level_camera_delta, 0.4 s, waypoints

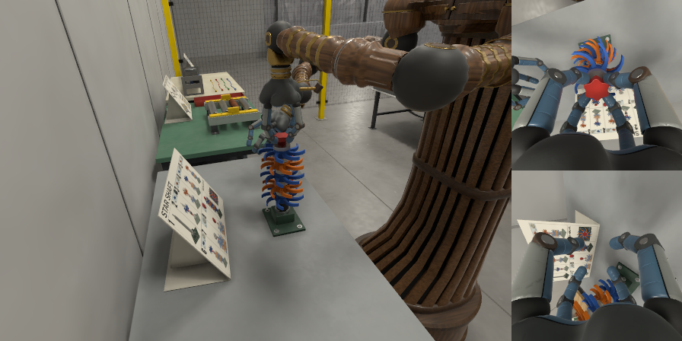R -16 469 1043, -65 71 -28, 74 50 -45, 69, tips 0 -44 179, 45 0 179, 0 45 178, -45 0 178. L 64 330 832, 0 100 0, 69 0 -72, 41, tips 0 30 177, 30 -1 178, 0 -31 177, -30 0 177. Base. Camera 669, -3 48 88, 100 6 0

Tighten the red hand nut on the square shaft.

R500500500i501500500m500500500r500500500 L501498500500590499485t500474485i463503476m501535478r536500476 B500500500
